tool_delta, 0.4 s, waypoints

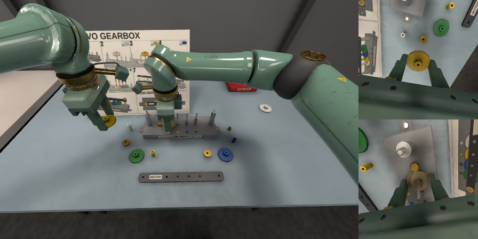R -38 369 308, 0 100 0, -2 0 100, 46. L -209 292 255, 0 100 0, 2 0 -100, 46. Base. Head -8 49. Camera 414, 0 75 66, 100 0 0

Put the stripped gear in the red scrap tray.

R500500480500500501490 L500500500500501500490 B500501500
